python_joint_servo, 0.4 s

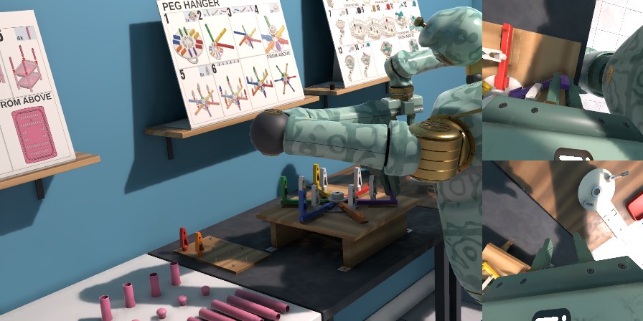R joints 147 55 -121 118 142 -100 119, 468 -263 190, 1 -1 -100, -54 -84 0, 40. L joints 116 34 -93 142 113 -77 39, 329 34 135, -1 -36 -93, -100 3 0, 11. Torso joints 186. Base. Camera -442 1325 610, 68 -69 -24, -72 -69 -9
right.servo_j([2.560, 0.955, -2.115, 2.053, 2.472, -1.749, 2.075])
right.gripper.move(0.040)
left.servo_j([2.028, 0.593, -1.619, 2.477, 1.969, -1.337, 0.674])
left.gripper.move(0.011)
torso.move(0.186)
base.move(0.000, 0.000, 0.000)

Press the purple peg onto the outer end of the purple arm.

right.servo_j([2.561, 0.954, -2.115, 2.052, 2.473, -1.750, 2.075])
left.servo_j([2.054, 0.589, -1.609, 2.471, 2.008, -1.347, 0.674])
left.gripper.move(0.000)
